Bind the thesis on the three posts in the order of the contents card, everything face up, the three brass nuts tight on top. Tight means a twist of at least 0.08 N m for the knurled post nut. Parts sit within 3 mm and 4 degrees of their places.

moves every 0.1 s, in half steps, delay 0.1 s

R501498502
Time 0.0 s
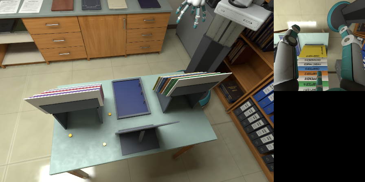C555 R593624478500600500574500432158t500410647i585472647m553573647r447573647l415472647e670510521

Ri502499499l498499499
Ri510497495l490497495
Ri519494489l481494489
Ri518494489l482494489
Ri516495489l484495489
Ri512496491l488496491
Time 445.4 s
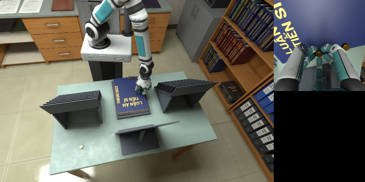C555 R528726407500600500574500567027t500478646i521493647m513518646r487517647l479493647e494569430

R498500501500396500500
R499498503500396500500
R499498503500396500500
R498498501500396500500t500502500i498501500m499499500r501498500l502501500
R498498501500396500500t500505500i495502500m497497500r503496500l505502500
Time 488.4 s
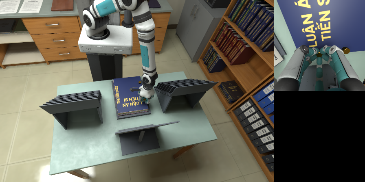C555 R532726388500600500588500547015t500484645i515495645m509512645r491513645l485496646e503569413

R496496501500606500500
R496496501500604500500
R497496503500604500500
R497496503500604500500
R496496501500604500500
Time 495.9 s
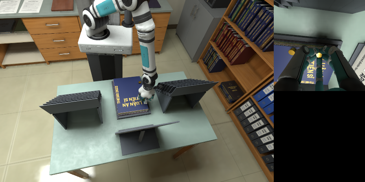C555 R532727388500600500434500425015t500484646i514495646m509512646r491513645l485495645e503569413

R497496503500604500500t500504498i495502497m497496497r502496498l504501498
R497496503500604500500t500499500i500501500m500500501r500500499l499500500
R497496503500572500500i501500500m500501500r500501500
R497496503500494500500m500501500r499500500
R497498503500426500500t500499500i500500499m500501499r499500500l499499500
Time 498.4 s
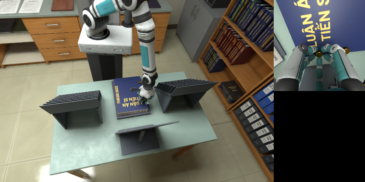C555 R532727388500600500564500577027t500478647i520493647m513517646r488517646l479493646e503569413

R499498503500396500500
R499498503499396498500
R499498503499396498500t500502500i498501500m499499500r501499500l501501500
R496496501500396500500t500505500i495502500m497497500r503496500l504502500
R496496501500396500500t500505500
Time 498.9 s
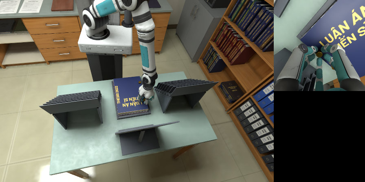C555 R532726388500600500472500596024t500480647i519494647m512517646r488516647l480494647e503569413

R498498501500426500500t500505500i495501500m497496500r503496500l505501500
R499500503500468500500t500502500i498500500m499498500r501499500l502501500
Rt500503498i495501497m498497498r503496497l504501498
Rt500506496i490503494m495494495r505493495l508503495
R497498503500502500500i491503494
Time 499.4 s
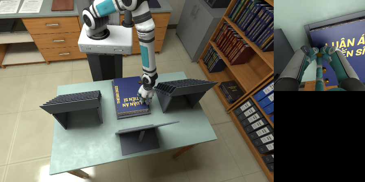C555 R532727388500600500442500582016t500484646i515495646m509513645r491513646l485495646e503569413

R499496503500532500500t500508495i489503493m495493495r506492494l509503494
R499496503500574500500i489503493r506491494l510503494
R498496501500598500500t500508496
R496496501500606500500t500509496i487504493m494492495r507490494l511503494
R497496503498606501500t500511494i484505491m492490493r508488492l513504492
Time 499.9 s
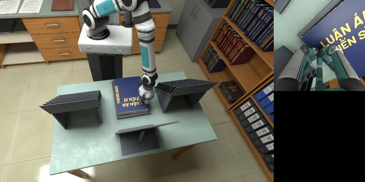C555 R532727388500600501504499600015t500485646i515496646m509512645r491513645l485495645e503569413

R499496503498606501500i484505490m492489492r509487491l514504491
R499496503500606500500
R498496501500606500500
R498496501500606500500l514504492
R499496503500606500500
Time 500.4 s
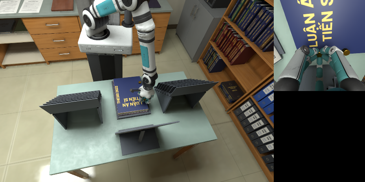C555 R532727388500600500586500552014t500485646i514496646m509512645r492513645l485496645e503569413

R496496501500606500500
R496496501500606500500
R499496503500606500500
R499496503500606500500
R496496501500604500500
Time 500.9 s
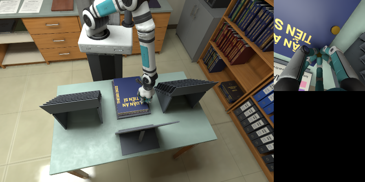C555 R532727388500600500590500457014t500485646i514496646m509512645r492513645l485496645e503569413

R496496501500604500500
R497496503500606500500i483503490r508486491l514503492
R497496503499606498500
R496496501499606498500
R496496501500606500500
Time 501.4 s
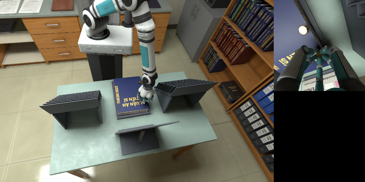C555 R532727388500600500514500401014t500485646i515496646m509512645r492513645l486496645e503569413

R497496503500606500500
R497496503500606500500t500511493i483504490m491490493
R497496503500606500500
R499496503500606500500
R499496503500606500500i484507490m489492493r506485491l514500493
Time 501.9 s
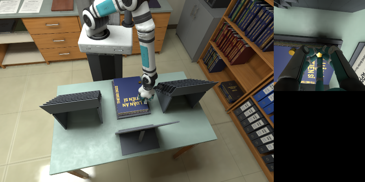C555 R532727388500600500425500434014t500485645i513493646m512510645r493513645l485498645e503569413

R498496501500582500500t500509495i487508491m489495494r503486492l512497494
R498496501500540500500t500508496i490509493m489497495r501487493l510495495
Rt500509495i488511492m487496494r502486492l512495494
Rt501511495i487512491m488493493r503484492l514497493
Rt501511494i486513490m489491492r504483491l513503493
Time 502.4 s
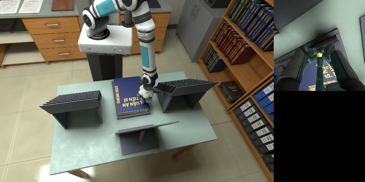C555 R532727388500600500406500465014t500485645i513492646m509513645r493514645l487493645e503569413

Ri487513490
R496496501500508500500m490490492r504482490l513504493
R496496501500546500500
R496496501500584500500
R496496501500604500500t501510494i487514490r502481490
R497498503500606500500t501510494i488513491m488493493l516501491
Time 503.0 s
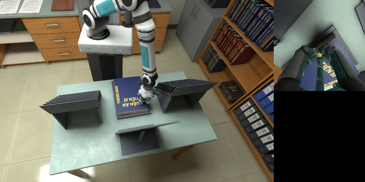C555 R532727388500600501400500505014t500486645i513494645m511510645r492513645l485496646e503569413

R495498504498580501500t501510494m485495492
R497498503498538501500
R499498503500510500500t501511494i486505491m488495494r506484490l516499491
Rt501512493i486501492m494492495r507487491
Rt501513493i485499492m496491495
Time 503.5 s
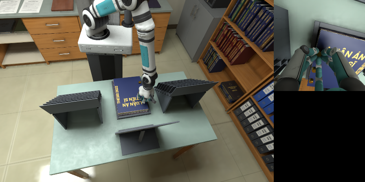C555 R531726388500600500413500549013t500484646i515502645m505513644r490510645l485496645e503569413

Rt501512493i486501492r507488492l515501491
Rt500506497i493500497m498496498r503494497l507500497
Rt500500499i500501500m499500500r499500500l500500501
Rt500499500m500501500r499500500l499500500
Ri500500499r499500500
Rt500499500i501499499m500501499r499500499l500499499
Rm501501499r499501499l499498499
Rt500497500i503499500m501502500r498502500l498498500
Rt500498500i502499500m501502500r498502500l498498500
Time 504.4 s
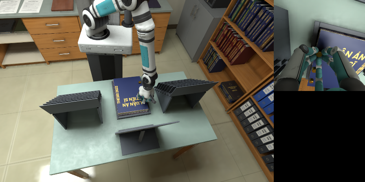C555 R531726388500600500413500549019t500482646i517501645m507515644r488513645l482496645e503569413

Rr499501500l499499500
Ri502498501m501501501l499500500
R497498503500476500500t500499500i502496501m503501502r500502501l499499501
R497498503500440500500i502495501m504501502r500503501l498499501
R499498503500416500500i501495501m504500501
R499498503500408500500t500499500m503501501r500502501
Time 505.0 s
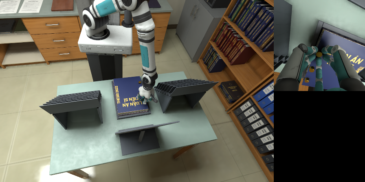C555 R531726388500600500402500522025t500479646i520496646m510517646r487516646l480494646e503569413

R498498501499406498500
R498498501499406498500
R498498501500408500500
R499498503500408500500
R499498503500432500500t500503500i497500500m498497500r502497500l504501500
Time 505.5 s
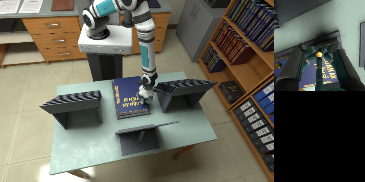C555 R532726388500600500420500440027t500478646i520494646m512518646r487517647l479494647e503569413

R496498501500468500500t500504500i496501500m498496500r503496500l505501500
Rm497496500r503496500
Rt500504500i496501500m497496500r503496500l505501500
R499498503t500502501i498501500m499498500r501499500l501501500
Rt500502499i496501498m498497498r503497498l504502498
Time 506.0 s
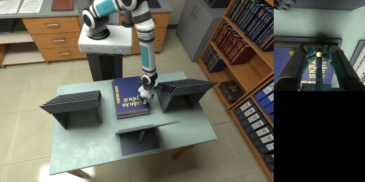C555 R531726388500600500436500423018t500483646i517495647m510514647r490513647l484495647e503569413

Rt500503498i493502496m496494496r504494496l507502496
Rt500504497i492502495m495494495r505493495l508502495
Rm496494496
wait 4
R499496503
hold
hold
R499496503500530500500t500506497i490503495m494492495r506492495l510503495
R499494503500558500500t500510494i485504491m491488491r509488491l515504491
R499496503500568500500i484505491m490488491r509487491
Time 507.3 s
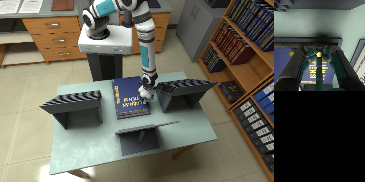C555 R531727388500600500425500434015t500484645i515494646m510512646r492512646l486496646e503569413

R499496503500566500500i485506491m488489491l515502491
R499494503500542500500i486508491m487489490r506486491l516499491
Ri487510491r504485491l516497492
Ri487512491l516496492
hold
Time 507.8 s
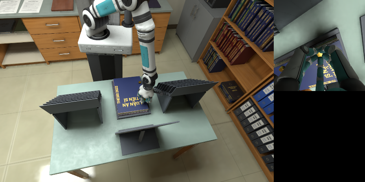C555 R531727388500600501406500466014t500485645i514492645m511511645r495513645l486499645e503569413

R499496503497508499500i487513491m486490491r502484492l516495492
R498496501497544499500
R498496501500584500500i487514490m486491490l517495491
R498496501502604499500i488515490m485491490r501482491l515502491
R497498505500606500500i489510492m486492491r501481490l514508491
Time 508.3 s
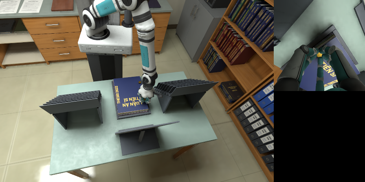C555 R532726387500600500400500506014t500485644i513496644m510510645r494515646l488489645e503569413

R498498507500578500500i491506494r503480489l513511491
R498502507500536500500t500505497i496502498m493493495r502483491l511510492
Rt500501500i494500496m498493496r506495496l507507495
Ri493501496m497493496r507494495l508507495
Rt500502499i491501495m496492495r507493494l509507494
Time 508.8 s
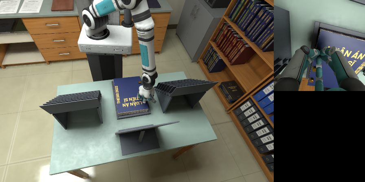C555 R532725388500600500413500549007t500489643i512498643m506510643r492509644l489493644e503568413

Rt500503498i490502494m495491494r508492493l510507493
Rt500504498i489502494m494490494r508491493l511508493
R498498501500500500500i488502493m494490493l512508492
Rr509490492
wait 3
Ri489502493
Rt500501499i493501495m496493495r506494495l508506494
Rt500493502i502498500m502501500r500502499l498503499
Rt500487504i510495503m507508503r495509502l490500502
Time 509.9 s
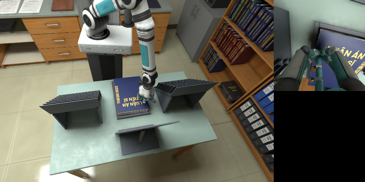C555 R531725388500600500413500549007t500489643i512498643m506510643r492509644l489493644e502568413

Rt500487504i512495503m509510503r494511503l488499502
Rl489498503
Rl495499501
hold
Rt500499500r499501500l499500500
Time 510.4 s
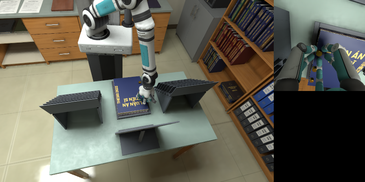C555 R532725387500600500413500549032t500476647i523493646m514520646r486519646l477493646e502568413

R499484503t500496500i504499500m502503500r497504500l496499500
R499464503t500492500i507498500m504506500r495506500l493497500
R499440511500488500500t500490500i510497500m506508500r494508500l490497500
R499422521500472500500t500489500i511496500m507509500r493509500l489496500
R498408532500454500500t500489500i511496500m507510500r493510500l489496500
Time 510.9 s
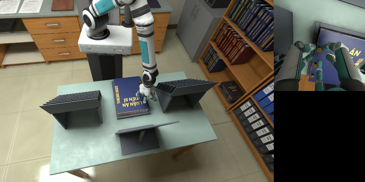C555 R532716389500600500410500544050t500466647i531490646m519526646r481526647l469490646e497559419

R498400540500442500500l492497500
R498396545500436500500
R498396545501434502500i502499500
R497398543501436502500
R498400540501438502500
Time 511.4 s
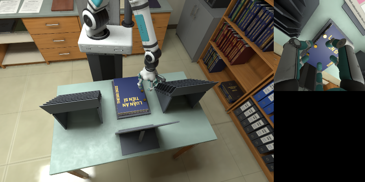C555 R532689399501600499401500490070t500457647i540487646m525535646r475535647l460487646e481542437

R498416534503448501500
R500440525503462501500
R498468513502478499500
R499488504
R498496501500500500500
